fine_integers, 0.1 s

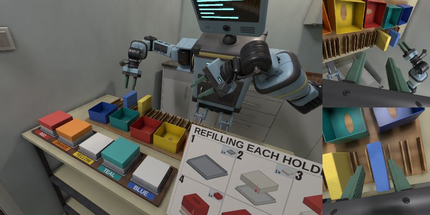R 349 -496 968, 34 1 -94, 1 -100 0, 43. L 529 -29 1126, -22 -70 -68, 0 -70 72, 38. Base. Camera 1068 85 1339, -79 -38 -49, -46 88 5
34894,-49628,96807,-30875,-153,-5440,4327,52854,-2946,112569,23307,-1063,-2577,3780,0,0,0

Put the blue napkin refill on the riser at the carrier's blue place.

34931,-49579,96792,-30944,-182,-5393,4327,52843,-2940,112587,23307,-1066,-2573,3780,2,-8,0
